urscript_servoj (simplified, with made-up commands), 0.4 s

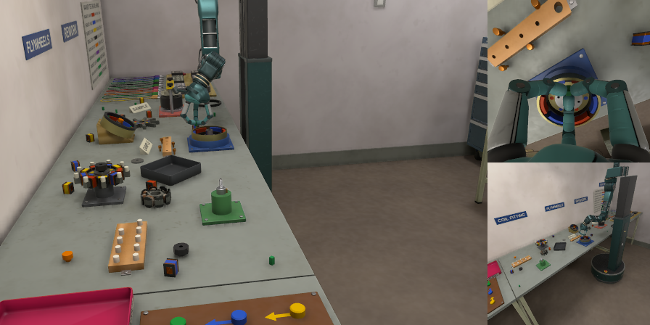R joints -87 10 99 -38 -86 -129, 183 372 853, 9 -5 -99, -88 -48 -5, 6, tips 0 -12 135, 10 6 135, -9 5 135. Torso joints 727. Base. Camera 301 2089 1321, -16 -93 -34, -98 18 -2
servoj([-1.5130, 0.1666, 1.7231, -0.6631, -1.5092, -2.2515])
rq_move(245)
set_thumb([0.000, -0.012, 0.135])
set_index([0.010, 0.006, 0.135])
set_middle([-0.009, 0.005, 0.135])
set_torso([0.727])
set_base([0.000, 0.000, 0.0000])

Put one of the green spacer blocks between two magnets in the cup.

servoj([-1.5076, 0.1627, 1.6807, -0.6634, -1.4697, -2.2269])
rq_move(255)
set_thumb([0.000, -0.004, 0.129])
set_index([0.000, -0.004, 0.126])
set_middle([0.000, -0.003, 0.127])
set_base([0.000, 0.000, 0.0003])
